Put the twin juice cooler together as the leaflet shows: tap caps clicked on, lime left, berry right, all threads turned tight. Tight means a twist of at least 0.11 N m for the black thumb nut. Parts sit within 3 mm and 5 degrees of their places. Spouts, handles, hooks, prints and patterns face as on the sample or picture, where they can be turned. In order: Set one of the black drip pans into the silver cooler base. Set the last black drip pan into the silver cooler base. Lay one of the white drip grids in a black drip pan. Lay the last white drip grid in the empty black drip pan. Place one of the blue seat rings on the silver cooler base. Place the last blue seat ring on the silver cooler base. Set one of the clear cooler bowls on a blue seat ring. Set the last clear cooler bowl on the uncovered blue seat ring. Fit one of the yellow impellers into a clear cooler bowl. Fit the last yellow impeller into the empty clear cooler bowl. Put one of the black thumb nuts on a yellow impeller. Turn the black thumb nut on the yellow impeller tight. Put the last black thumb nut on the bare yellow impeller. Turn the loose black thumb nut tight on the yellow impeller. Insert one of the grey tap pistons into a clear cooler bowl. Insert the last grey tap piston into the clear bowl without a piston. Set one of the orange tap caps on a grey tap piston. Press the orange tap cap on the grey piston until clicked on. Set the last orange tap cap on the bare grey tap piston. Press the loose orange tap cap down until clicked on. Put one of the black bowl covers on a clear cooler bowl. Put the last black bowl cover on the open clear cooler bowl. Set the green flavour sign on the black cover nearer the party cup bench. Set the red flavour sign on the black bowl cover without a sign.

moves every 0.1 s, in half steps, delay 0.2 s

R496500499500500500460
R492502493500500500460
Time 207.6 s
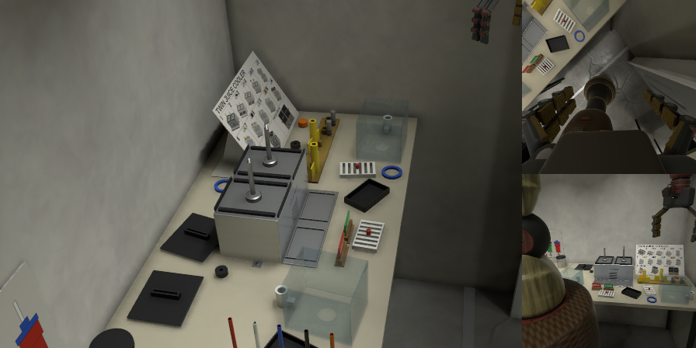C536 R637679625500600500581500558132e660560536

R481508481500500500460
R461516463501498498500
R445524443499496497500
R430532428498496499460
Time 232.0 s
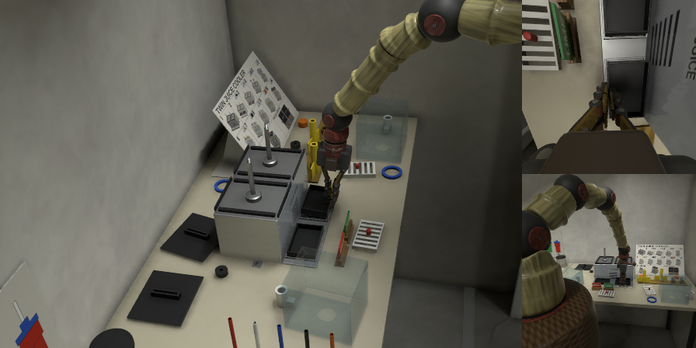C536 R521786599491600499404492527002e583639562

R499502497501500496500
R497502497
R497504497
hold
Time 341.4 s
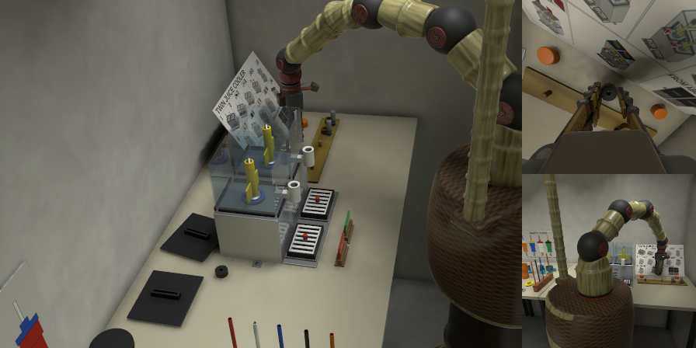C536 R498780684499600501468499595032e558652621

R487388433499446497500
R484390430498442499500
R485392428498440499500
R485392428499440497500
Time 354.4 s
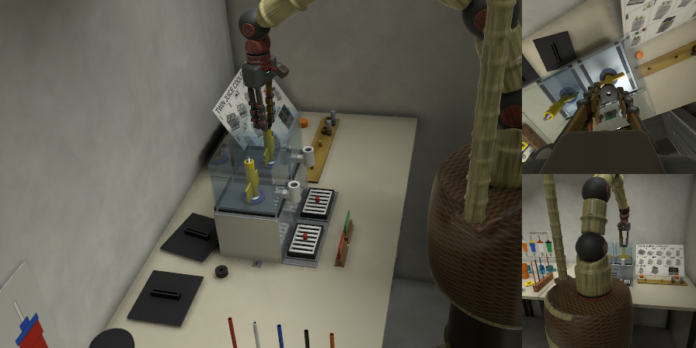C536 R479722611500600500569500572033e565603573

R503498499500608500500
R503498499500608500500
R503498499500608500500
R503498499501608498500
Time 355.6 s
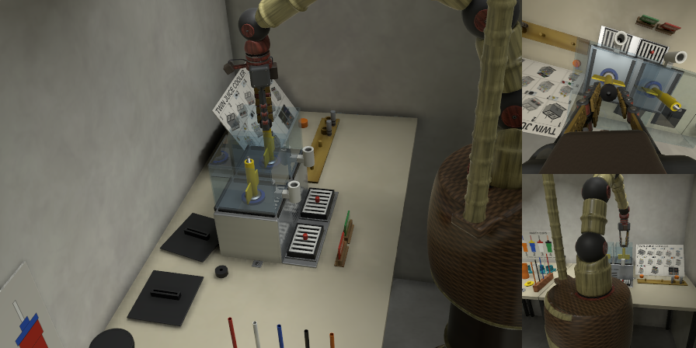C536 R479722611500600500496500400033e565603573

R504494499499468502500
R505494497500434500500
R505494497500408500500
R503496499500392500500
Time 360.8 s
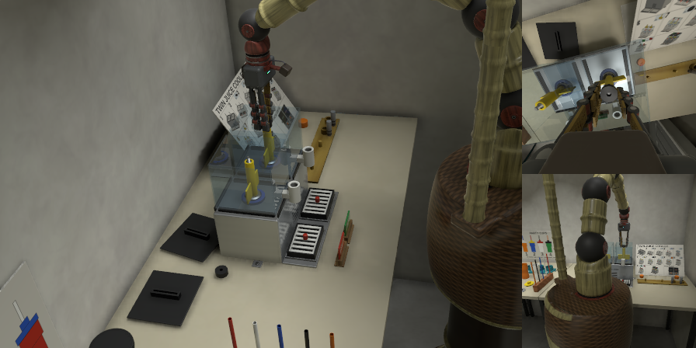C536 R479722611500600500554500584032e565603573

R504496499500612500500
R504496499500612500500
R505496497500612500500
R503496497500612500500
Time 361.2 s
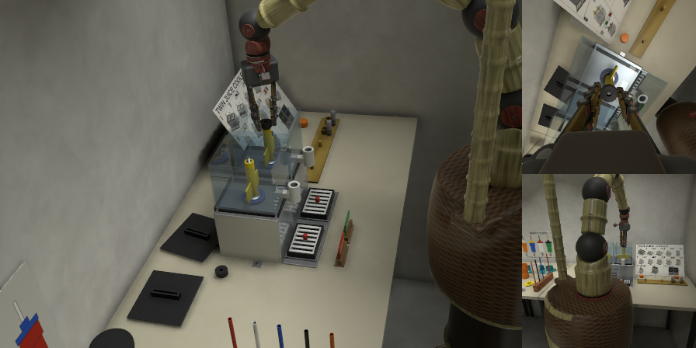C536 R479722611500600500599500514032e565603573

R503496499500612500500
R503496499500612500500
R503496499498612499500
R503496499498610499500
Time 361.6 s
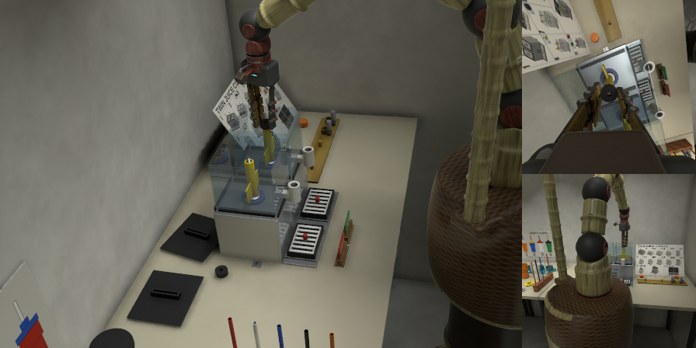C536 R480722611500600500576500435032e565603573

R503496499500598500500
R503496499500580500500
R503496499500546500500
R502496501500516500500
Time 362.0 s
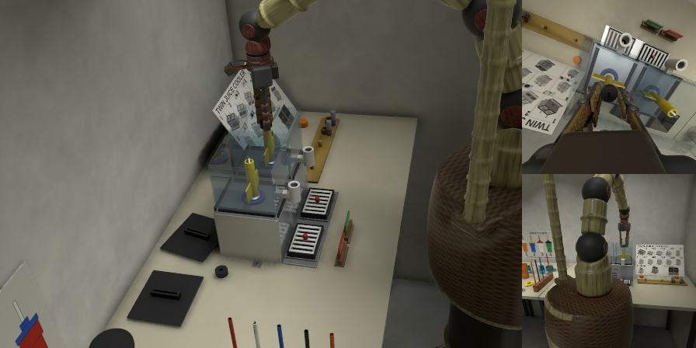C536 R480722611500600500506500400032e565603573

hold
hold
R503496499500500500510
hold
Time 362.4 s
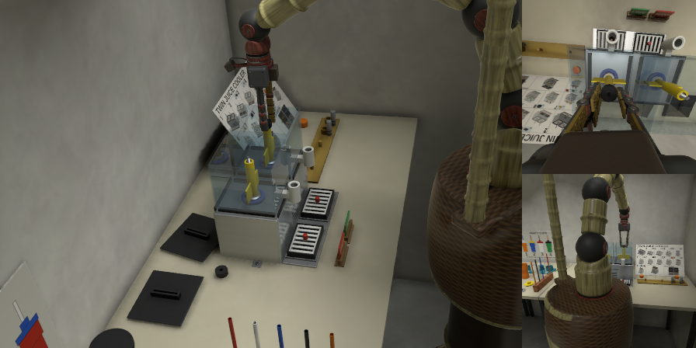C536 R480722611500600500485500401032e565603573

hold
R503496499
hold
hold
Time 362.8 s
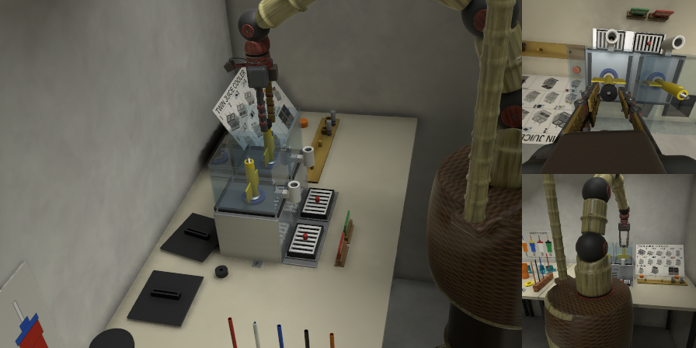C536 R479722611500600500484500401042e565603573

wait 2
R504496501499466502500
R504496501499432502500
R504496499500410500500
R505498497500398500500
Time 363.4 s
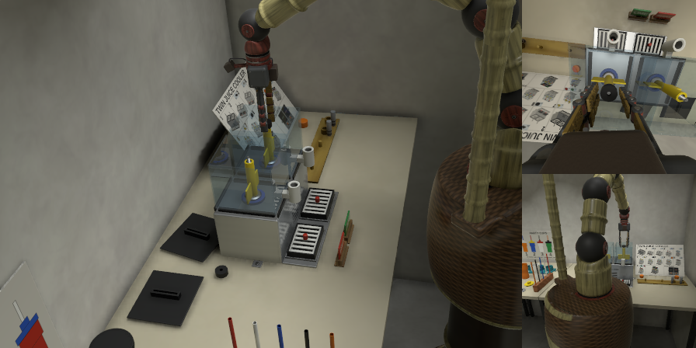C536 R479722611500600500495500400042e565603573

R503496499500392500500
R503496499499390502500
R504496499499390502500
R504496499499390502500
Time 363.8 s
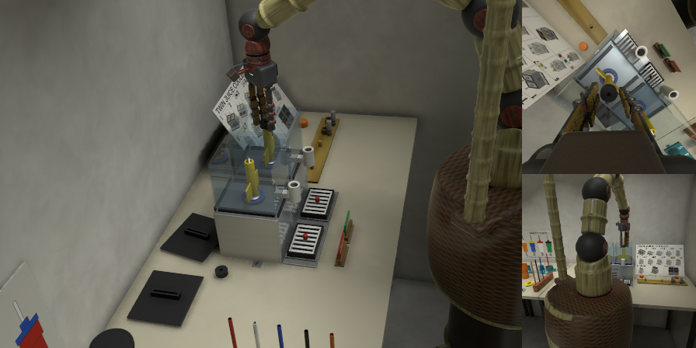C536 R479722611501600500564499423042e565603573

R504496501500390500500
R504496501502392501500
R503498499499392502500
R503496499500390500500
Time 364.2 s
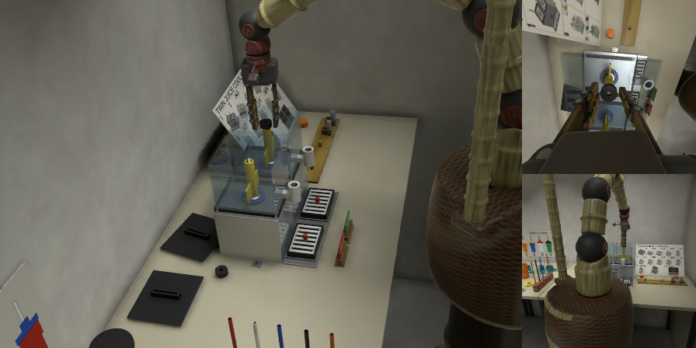C536 R479722611500600500599500485042e565603573

R504496499500390500500
R504496499499390502500
R504496501499390502500
R504496501500392500486
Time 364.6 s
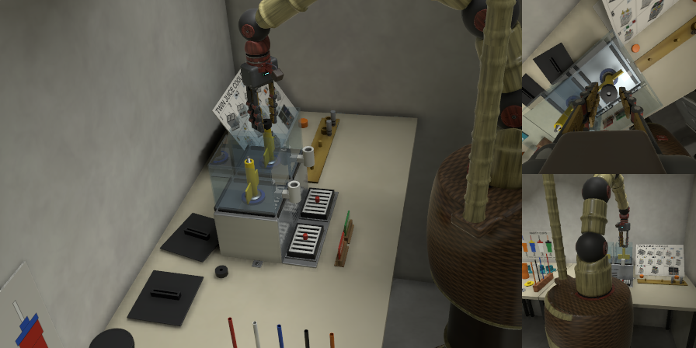C536 R479722611500600500571500571042e565603573

R503496499500404500500
R503498499502422501500
R503496499502456501500
R504496499500486500500
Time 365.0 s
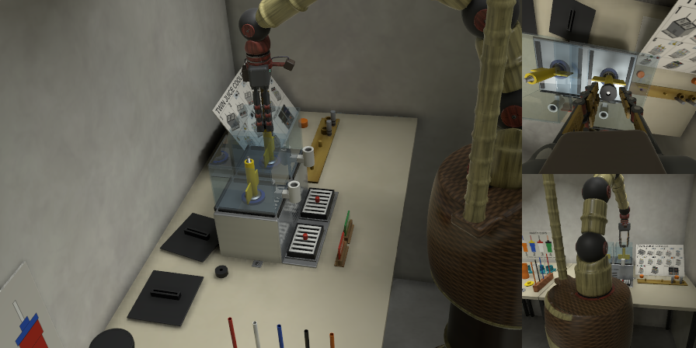C536 R479722611500600499499501600042e565603573

hold
hold
hold
R504496499499500502493
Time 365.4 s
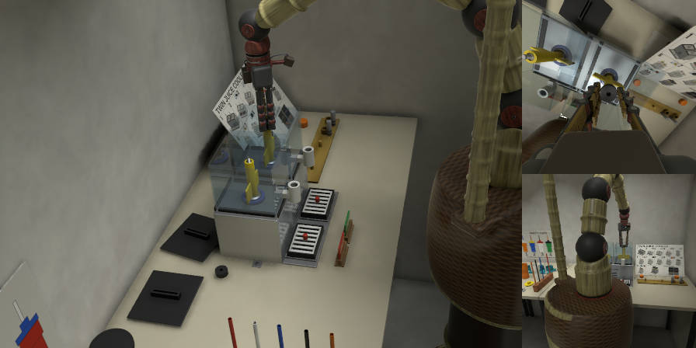C536 R479722611500600500479500598033e565603573

R504496499499500502504
R504496499500500500500
hold
R504496499500506500500
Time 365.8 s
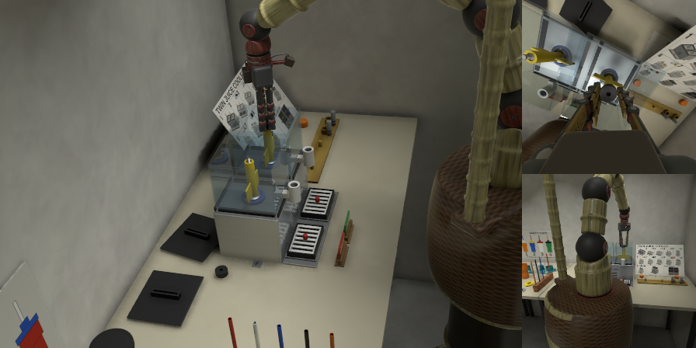C536 R479722611499600500480500598033e565603573

R504496499500532500500
R504496499500562500500
R504496499500588500500
R504496499500602500500
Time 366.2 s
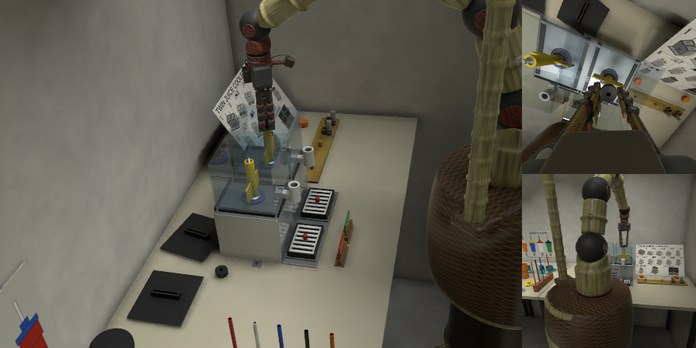C536 R479722611500600500490500599033e565603573

R503496499500608500500
R503496499498610499500
R503496499498610499500
R503496499500610500500
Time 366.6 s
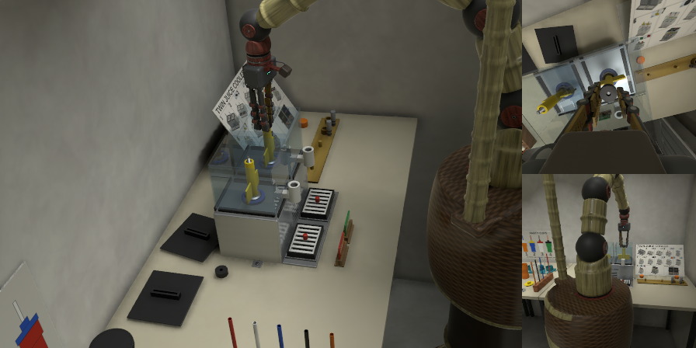C536 R480722611500600500559500581033e565603573

R503496499500608500500
R503496499500608500500
R503496499500610500500
R502496501500610500500
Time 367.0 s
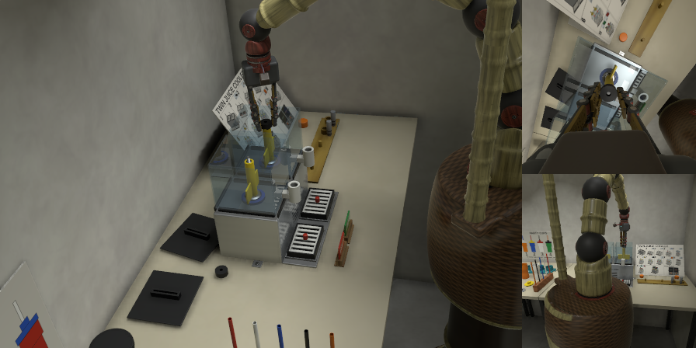C536 R480722611500600500598500521033e565603573

R502496501501610498500
R502496501501610498500
R502496501500610500500
R502496501500606500500
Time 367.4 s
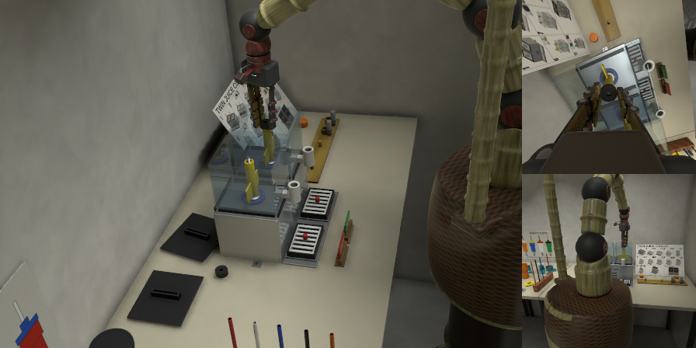C536 R480722611500600500575500434033e565603573

R502496501500594500500
R504496501500578500500
R504496501500546500500
R504496501500516500500
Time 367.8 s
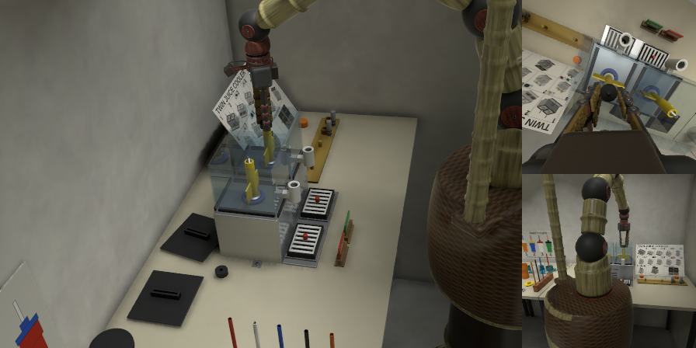C536 R479722611500600500506500400033e565603573

hold
hold
R504496501500500500510
hold
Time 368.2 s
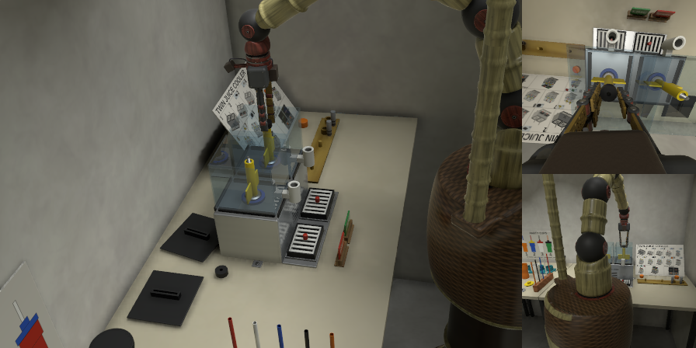C536 R479722611500600500485500401033e565603573

hold
hold
hold
hold
hold
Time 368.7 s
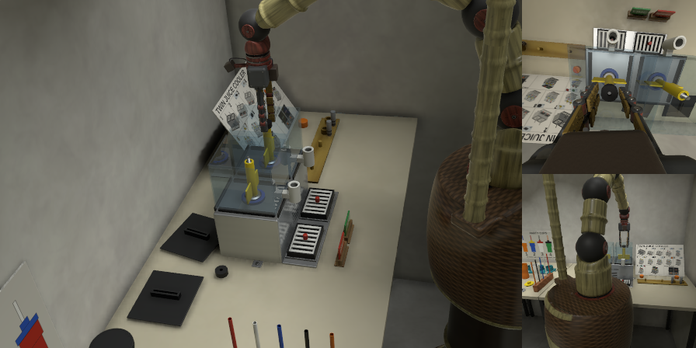C536 R479722611500600500485500401043e565603573

hold
hold
hold
R503496499500468500500
R503496499499432502500
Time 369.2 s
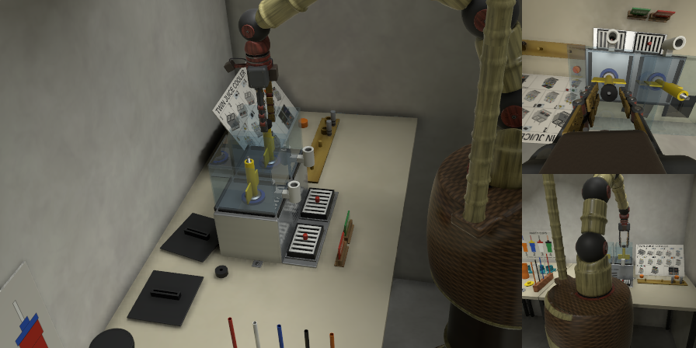C536 R479722611500600500485500401043e565603573

R504496499499410502500
R506496500500398500500
R504496499500392500500
R503496499500390500500
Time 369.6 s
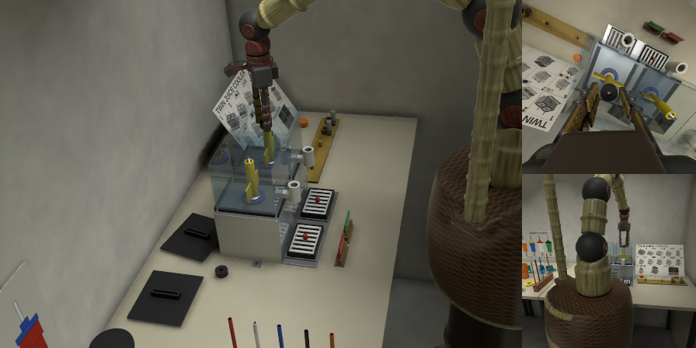C536 R479722611500600500528500404043e565603573

R503496499500390500500
R504496499499392502500
R504496501499392502500
R504496501500390500500
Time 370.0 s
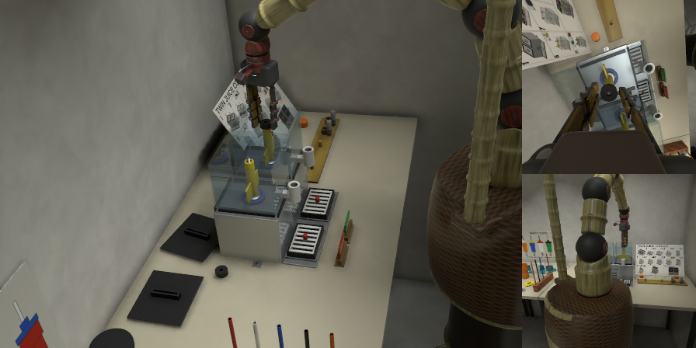C536 R479722611500600500590500456043e565603573

R504496499500390500500
R503496499500392500500
R503496499500392500500
R504496499499390502500
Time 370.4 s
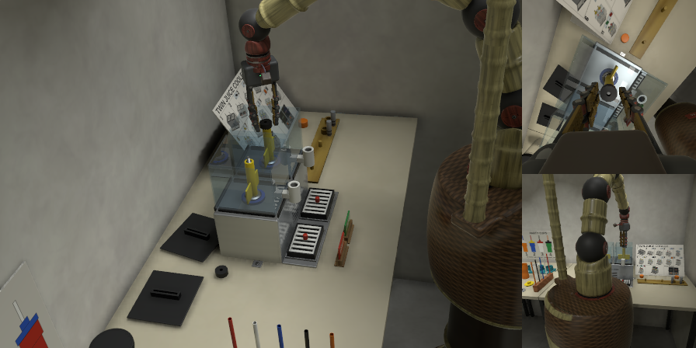C536 R479722611500600500593500536043e565603573

R504496501499390502500
R504496501500394500485
R503498499500404500500
R503498499499422502500
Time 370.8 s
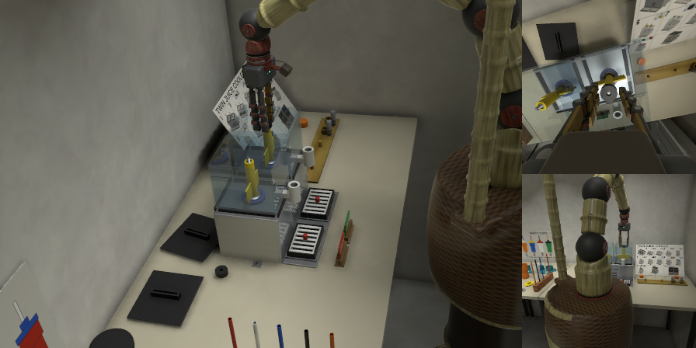C536 R479722611500600500536500593043e565603573

R503496499501456503500
R504494499502486501500
hold
R503496499500500500500
